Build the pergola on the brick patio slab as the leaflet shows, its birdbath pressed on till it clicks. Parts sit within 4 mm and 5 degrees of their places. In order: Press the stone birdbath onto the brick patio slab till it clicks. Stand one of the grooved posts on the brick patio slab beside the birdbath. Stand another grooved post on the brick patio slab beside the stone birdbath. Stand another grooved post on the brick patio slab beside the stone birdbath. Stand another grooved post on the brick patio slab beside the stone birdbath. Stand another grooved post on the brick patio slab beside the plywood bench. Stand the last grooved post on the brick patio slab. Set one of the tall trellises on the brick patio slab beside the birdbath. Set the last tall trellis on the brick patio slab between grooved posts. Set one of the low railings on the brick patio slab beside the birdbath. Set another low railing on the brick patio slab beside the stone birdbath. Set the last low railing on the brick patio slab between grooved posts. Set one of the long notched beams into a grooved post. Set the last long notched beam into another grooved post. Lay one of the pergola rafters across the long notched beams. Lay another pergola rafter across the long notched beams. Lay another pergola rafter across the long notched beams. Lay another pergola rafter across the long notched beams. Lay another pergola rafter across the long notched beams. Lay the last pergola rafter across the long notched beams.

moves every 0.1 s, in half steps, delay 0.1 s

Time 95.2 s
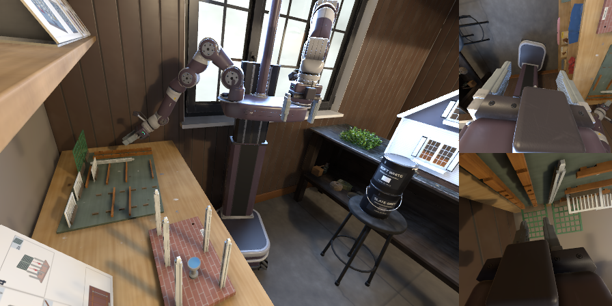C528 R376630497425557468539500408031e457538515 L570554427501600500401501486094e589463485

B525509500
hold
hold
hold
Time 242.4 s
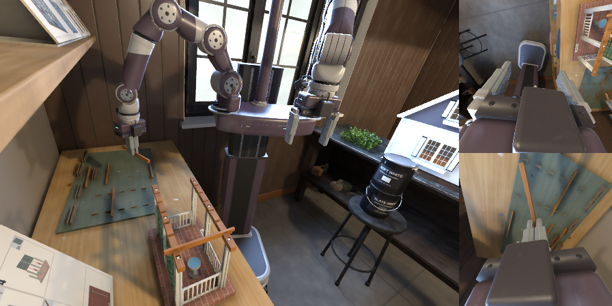C528 R422601425500600501449500414005e452481439 L561554382501600500401501486094e581464439

R571468414498464499500
R573482410498466499500
R575492409499466497500
R575496409499468497500
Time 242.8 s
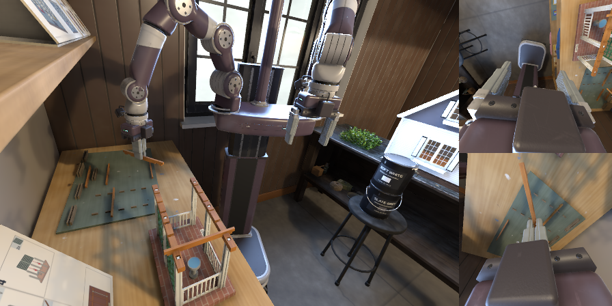C528 R434597409499600501469501405005e460478432 L561554382501600500401501486094e581464439

R575498409498468499500
R574498409498468499500
R575498409498468499500
R575498409498468499500
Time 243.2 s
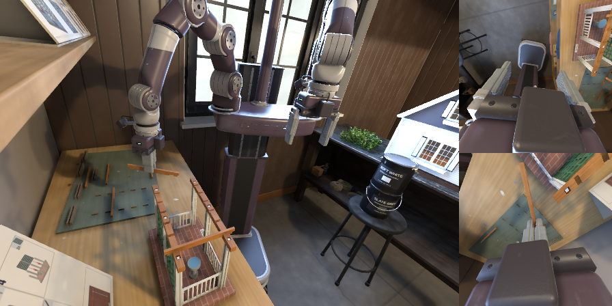C528 R449597390499600502491502400005e469479421 L561554382501600500401501486094e581464439

R575498409497466496500
R575498411497466496500
R575496411498468499500
R575496409498468499500
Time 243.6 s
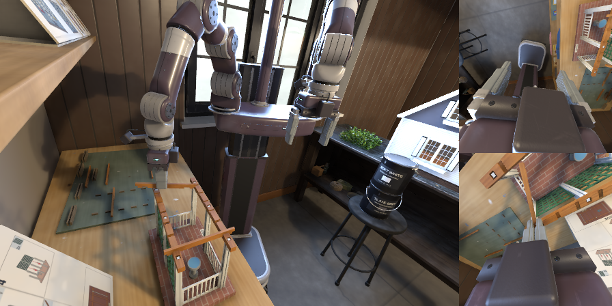C528 R465597369500600502517502402005e481484408 L561554382501600500401501486094e581464439

R575498409498468499500
R574498413498468499500
R570498416498470499500
R560498429498474499500
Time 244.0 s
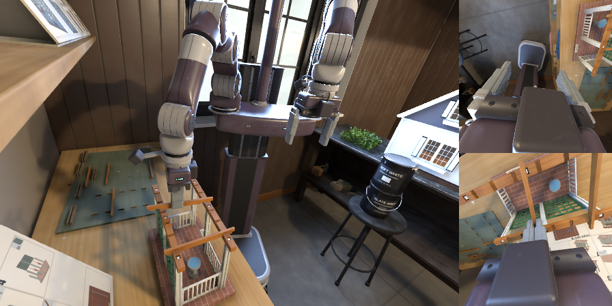C528 R480597351499600502539502408005e489490399 L561554382501600500401501486094e581464439

R545498446498480499500
R526496472
R511496492498496499500
hold
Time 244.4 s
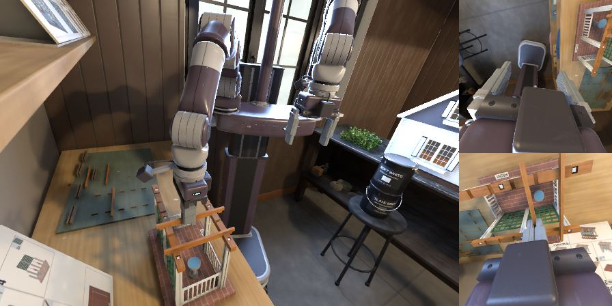C528 R486597343500600501547501412005e493494396 L561554382501600500401501486094e581464439

hold
R500512504498500499500
R501522507498500499510
R501518507498500499507
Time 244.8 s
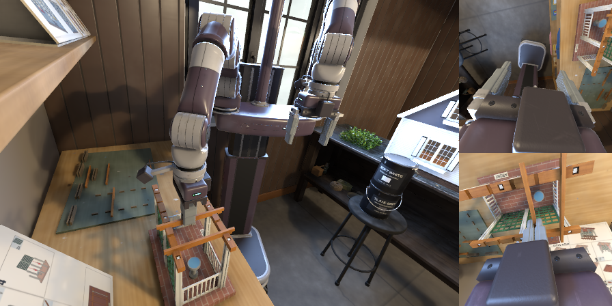C528 R486599344500600501547500412013e492495396 L561554382501600500401501486094e581464439

hold
hold
R504498502
R506504501
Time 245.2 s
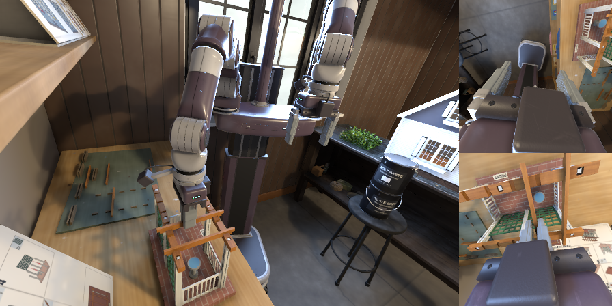C528 R486600344501600500547500412012e492495396 L561554382501600500401501486094e581464439

R510510498
R512510497
R514502498
R514498498
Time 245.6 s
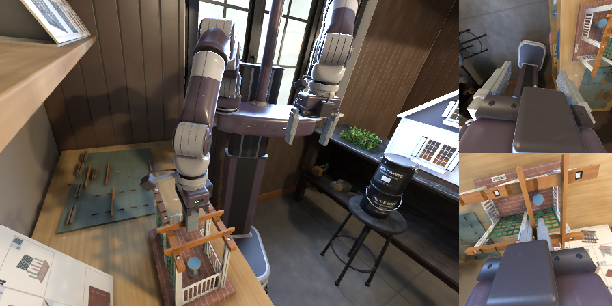C528 R488602343501600500547500412012e493497395 L561554382501600500401501486094e581464439

R514498498
R514498498
R514498498
R512498497
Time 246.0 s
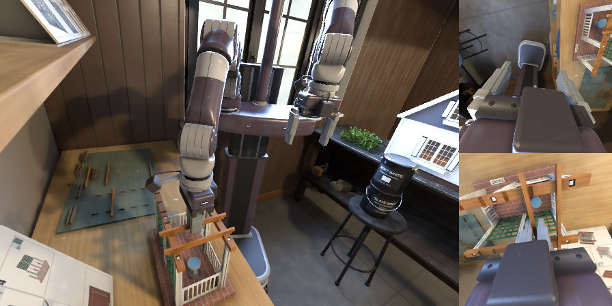C528 R491602342500600500547500412012e495498394 L561554382501600500401501486094e581464439

R512498497
R510498498
hold
R501494503
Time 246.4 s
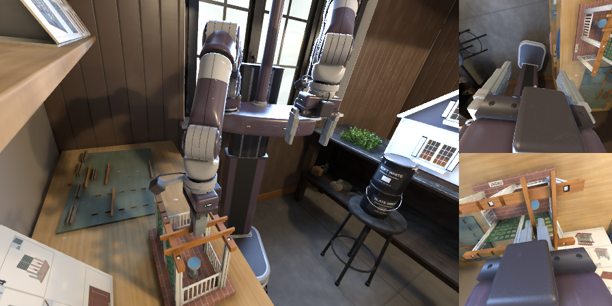C528 R492602342500600500547500412012e496498394 L561554382501600500401501486094e581464439

R495488506
R487474509
R482462516
R471454533
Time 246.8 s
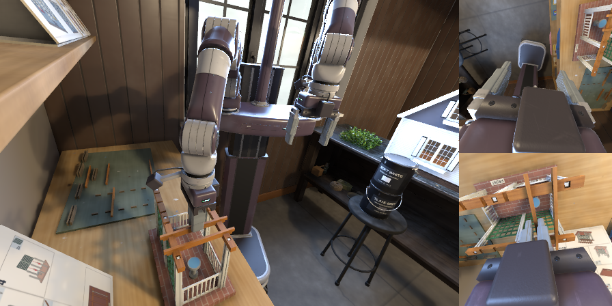C528 R490598343501600500547500412012e494494396 L561554382501600500401501486094e581464439

R463458551
R465464552
R473472543502500501500
R485484526
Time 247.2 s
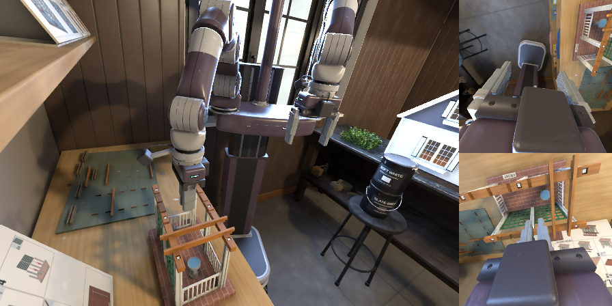C528 R483591351501600499547499412012e491487401 L561554382501600500401501486094e581464439

hold
R501498503
hold
hold
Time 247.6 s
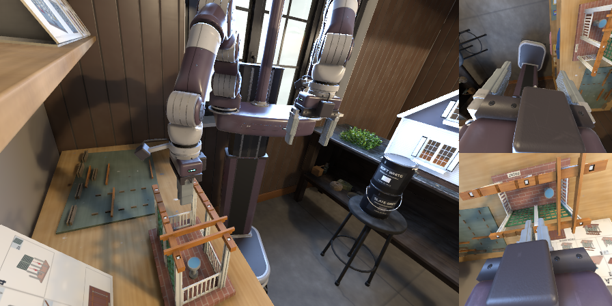C528 R482590353500600501547500412012e490485403 L561554382501600500401501486094e581464439

hold
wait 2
R501498503
hold
hold
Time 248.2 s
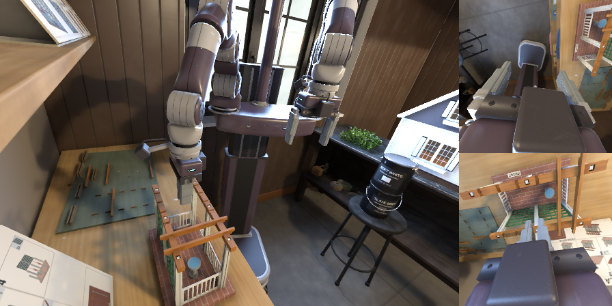C528 R482590353500600501547500412012e490485403 L561554382501600500401501486094e581464439

hold
R490498526500508500500
R476498551500516500504
R462498577500524500500
R452496593500530500500
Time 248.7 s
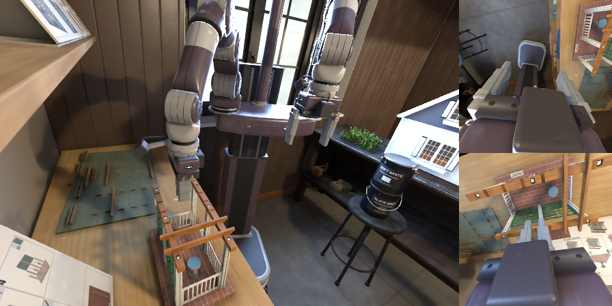C528 R478590360501600500540500408016e488481408 L561554382501600500401501486094e581464439

R448498602500534500500
R449498604502534501504e470466546 Le499504497
R449498604502534501500
R447498603502534501503
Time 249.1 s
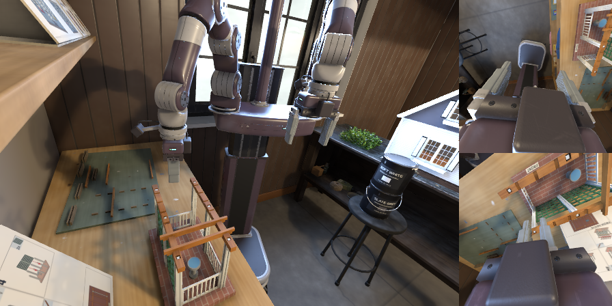C528 R469590378501600500520500402020e483475416 L561554382501600500401501486094e581464439

R447500603502534501500
R447500603502536501500
R446498605501536503500
R446498605502534501504
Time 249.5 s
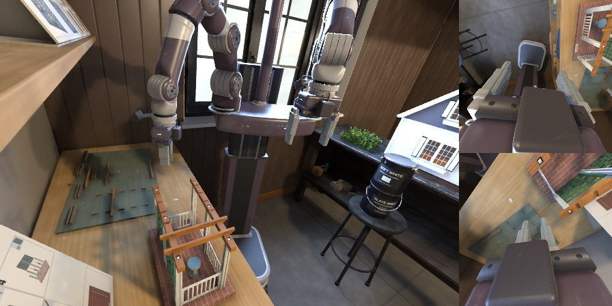C528 R456590401501600499492499400023e474470430 L561554382501600500401501486094e581464439

R447498603502534501500
R447502603504534502503
R448508606504536502500
R449518604504536502500
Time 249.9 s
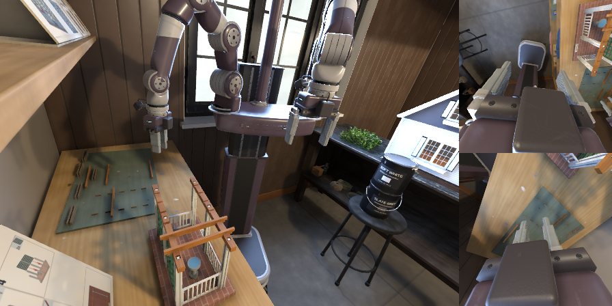C528 R445590422501600499467500405030e467469441 L561554382501600500401501486094e581464439

R452534599502536501500
R452548594502536501500
R454562589504536502500
R460572581503536504500
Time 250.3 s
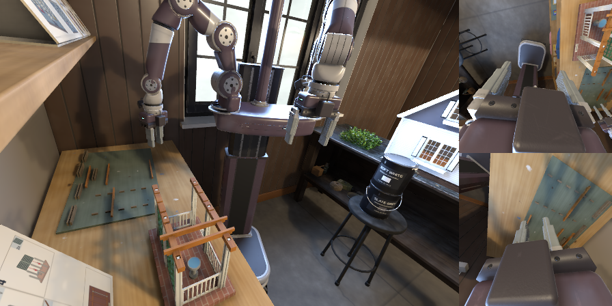C528 R436597439502600499447500415030e458474448 L561554382501600500401501486094e581464439

R462578577503536504500
R463578575502534501500
R463580575502534501500
R462580577501534503500
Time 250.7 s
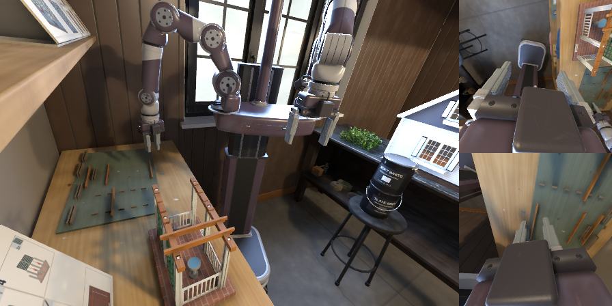C528 R427615457502600499425501434030e441491460 L561554382501600500401501486094e581464439

R463580575501534503500
R464576572501532503500
R472564560501528503500
R479546545501522503500
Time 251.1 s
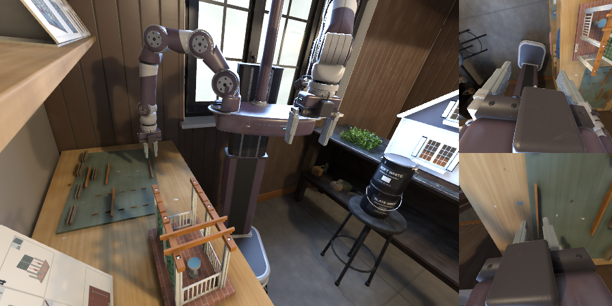C528 R419631471501600499412501453030e433506471 L561554382501600500401501486094e581464439

R488524525
hold
R502500501502500501500
hold
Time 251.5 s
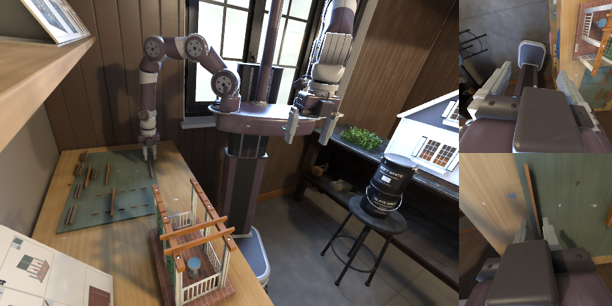C528 R417636475501600499409500460030e432510474 L561554382501600500401501486094e581464439

hold
R501518498502500501484
R501536498
R502546496
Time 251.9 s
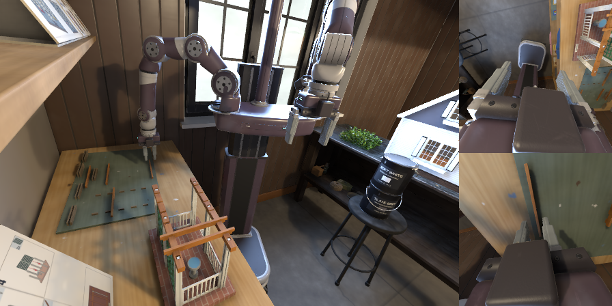C528 R417639475501600500408501460014e431514473 L561554382501600500401501486094e581464439

R499544497
R501540498
R502532501
R502518501
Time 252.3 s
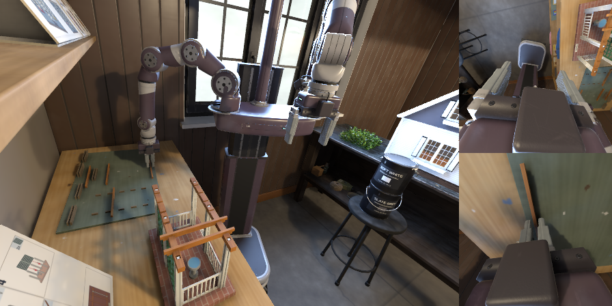C528 R417648474501600500408501460014e429522473 L561554382501600500401501486094e581464439

R502506501
hold
R503498499500500500486
hold
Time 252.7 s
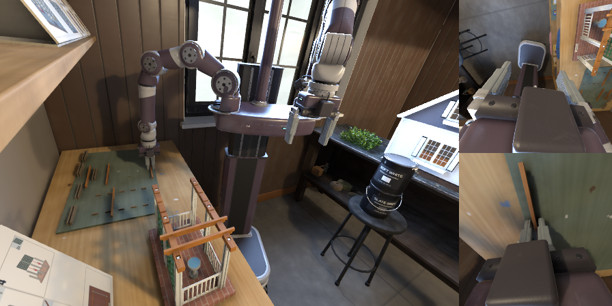C528 R417649475500600500408500460014e429523473 L561554382501600500401501486094e581464439

R502498501
hold
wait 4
R501498498
R502498496
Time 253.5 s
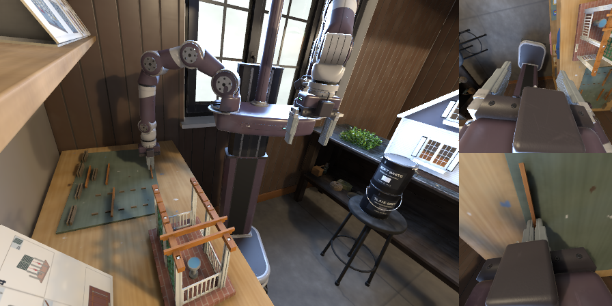C528 R417649474501600500408501460005e429523473 L561554382501600500401501486094e581464439

hold
hold
hold
R502474501
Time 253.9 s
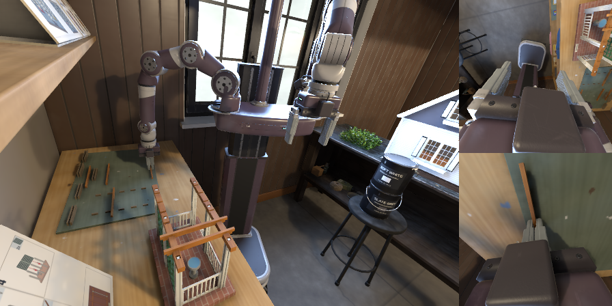C528 R417649474501600500408501460005e429523473 L561554382501600500401501486094e581464439

R502450501
R502430501
R504418500500500500500
R503404499
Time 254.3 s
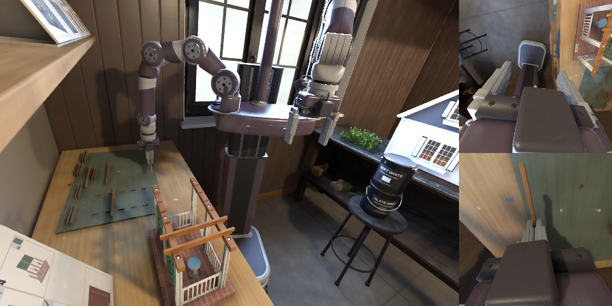C528 R417639474500600500408500460005e431515472 L561554382501600500401501486094e581464439

R503392499
R502388501
R505388498
R513392486499494497500
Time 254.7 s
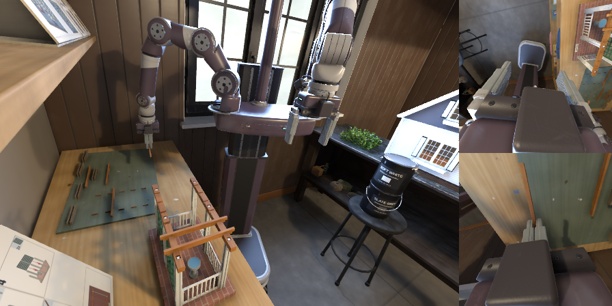C528 R417614474499600500408499460005e441490471 L561554382501600500401501486094e581464439

R522396468499488497500
R534420441501478498500
R544446419501470498500
R551472405499464497500
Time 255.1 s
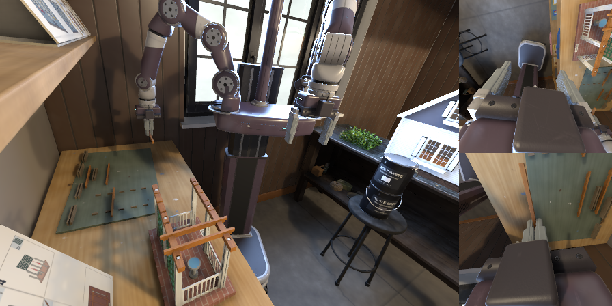C528 R423597463499600501415500447005e452476463 L561554382501600500401501486094e581464439

R554490399497460496500
R554498399496460498500
R555500400498462499500
R558500399498462499500
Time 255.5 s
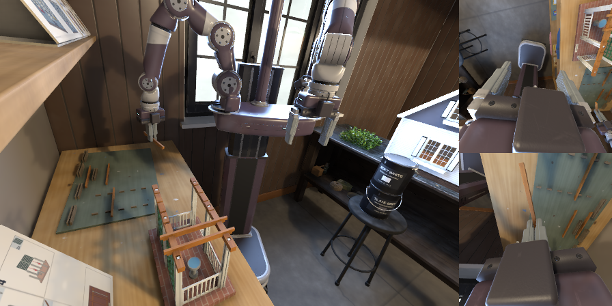C528 R432596445500600501431501428005e457474453 L561554382501600500401501486094e581464439

R558500399496460498500
R556498398496460498500
R557498396498460499500
R557498396499460497500
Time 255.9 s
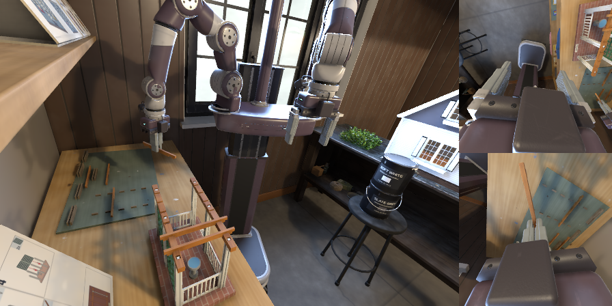C528 R443596425499600501453501412005e463473440 L561554382501600500401501486094e581464439

R558498399497462496500
R557498401496462498500
R558498399496460498500
R557498401499460497500
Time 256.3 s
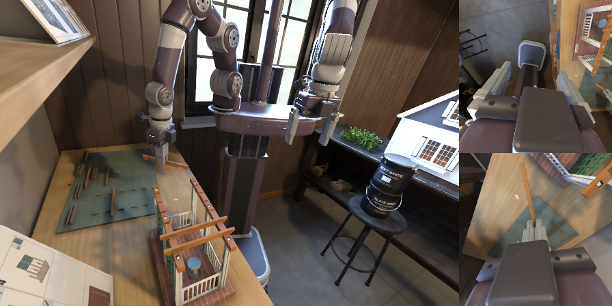C528 R456596401499600501483501401005e473475424 L561554382501600500401501486094e581464439

R557498401499462497500
R557498401496462498500
R557498401496462498500
R557498401498460499500
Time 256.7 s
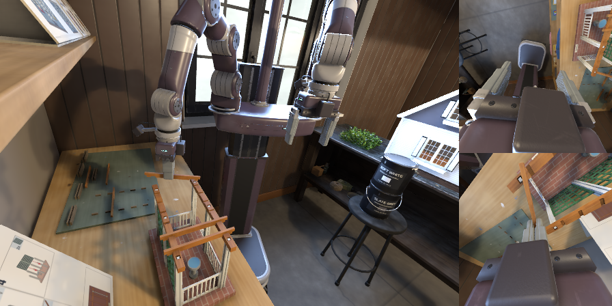C528 R465596383500600501507501400005e479478416 L561554382501600500401501486094e581464439

R555498402498460499500
R555498402498462499500
R554498408498464499500
R547498423498470499500
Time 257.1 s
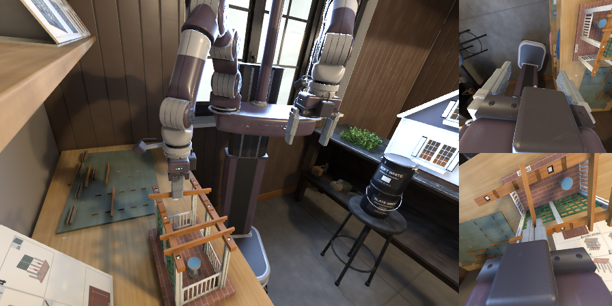C528 R477597360499600502537502407005e488486404 L561554382501600500401501486094e581464439

R535498444498478499500
R519498469498486499500
R509498491
hold
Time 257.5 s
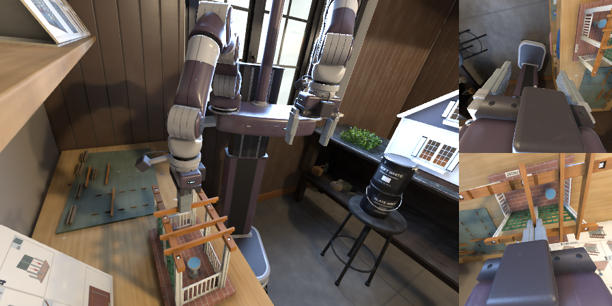C528 R482597352500600501547501412005e490489400 L561554382501600500401501486094e581464440

hold
hold
hold
R498510504498500499500
R497522505496500498510
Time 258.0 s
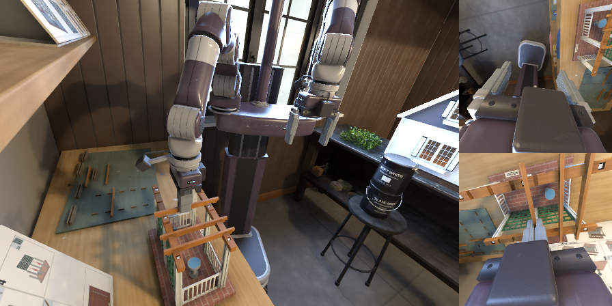C528 R482597352500600501547501412005e490489400 L561554382501600500401501486094e581464439

R499518506496500498507
hold
R500498504500500500500
R503498504
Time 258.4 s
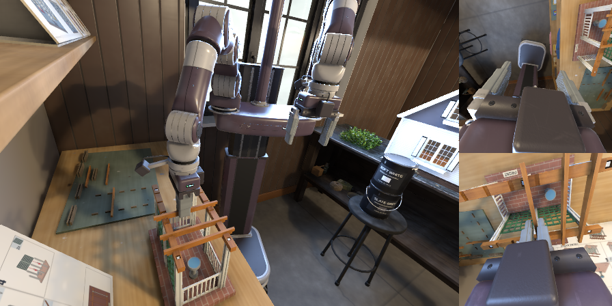C528 R481600353501600499547499412012e489490400 L561554382501600500401501486094e581464439

R506504501502500501500
R510510498
R512510497
R514502498
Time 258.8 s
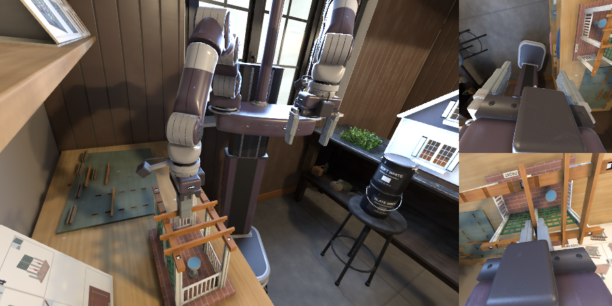C528 R482602352501600501547500412012e490492398 L561554382501600500401501486094e581464439

R514498498
R514498498
R514498498
R514498498
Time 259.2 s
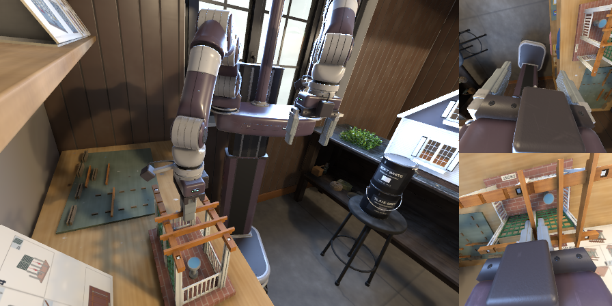C528 R485602352500600500547500412012e491492398 L561554382501600500401501486094e581464439

R514498498
R512498497
R508498497
R505498498
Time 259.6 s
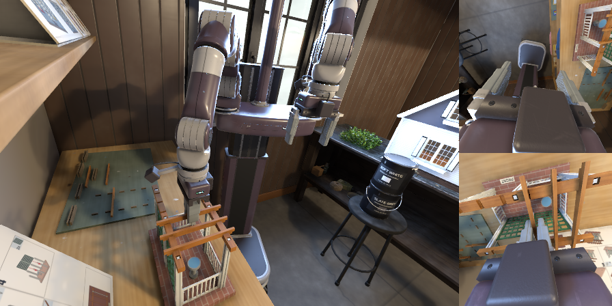C528 R487602351500600500547500412012e493493398 L561554382501600500401501486094e581464439

R501494503
R495488506
R489474510
R482462516
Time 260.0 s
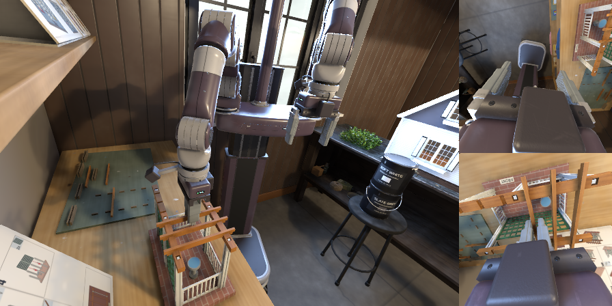C528 R487601351501600500547500412012e492491399 L561554382501600500401501486094e581464439

R471456533
R464458549
R465464552502500501500
R473472545
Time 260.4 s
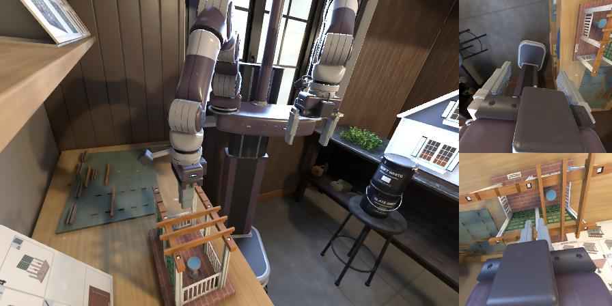C528 R481593356501600500547499412012e490485404 L561554382501600500401501486094e581464439

R484482525
hold
hold
hold
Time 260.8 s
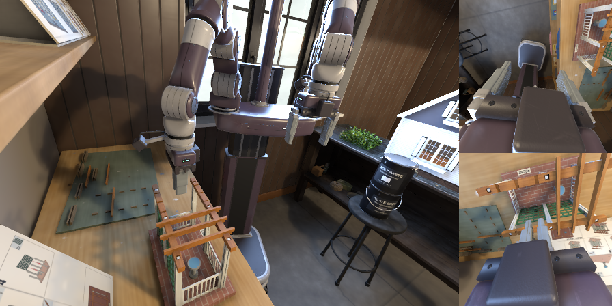C528 R477590362500600500547500412012e488481408 L561554382501600500401501486094e581464439

R503498504
hold
R502498505
R502498505
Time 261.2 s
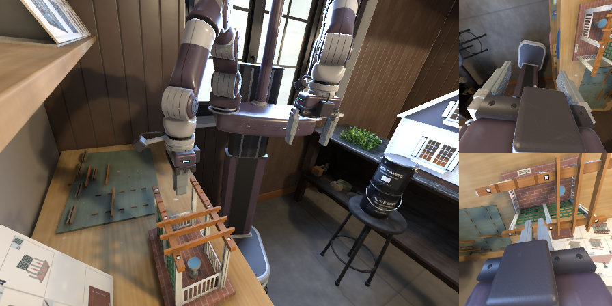C528 R477590362500600501547501412012e488481408 L561554382501600500401501486094e581464439

R502498505
hold
hold
R482498516500510500504
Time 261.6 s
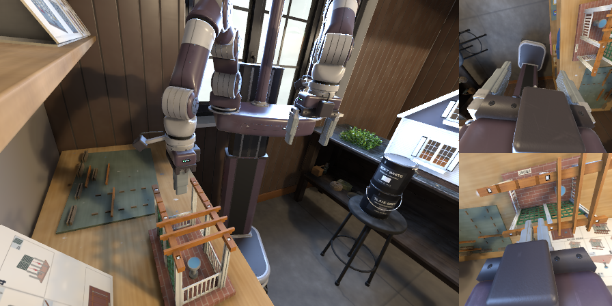C528 R477590362500600501547501412012e488481408 L561554382501600500401501486094e581464439

R460496530500520500510
R438498544500530500500
R425498551500536500506
R420498558500540500500
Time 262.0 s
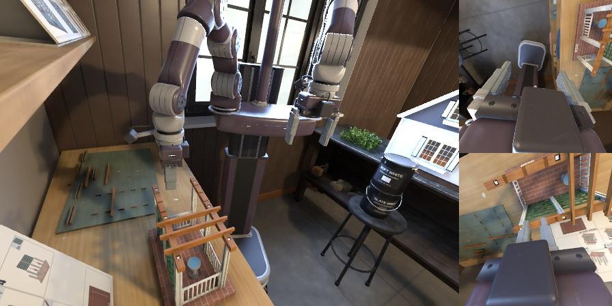C528 R466590370501600501529500404028e481479412 L561554382501600500401501486094e581464439

R418496557499542502500
R418498557501542503500
R417498559502542501500
R417498559502540501500
